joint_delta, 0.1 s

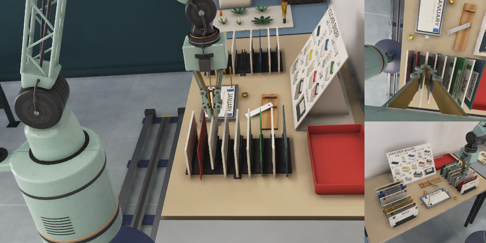R joints 82 17 133 0 30 -82, 103 -502 146, 0 0 -100, 0 -100 0, 5. Torso joints 12. Camera -1106 -679 942, 81 19 -56, 13 -98 -13

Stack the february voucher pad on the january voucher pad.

R472459464500578527495
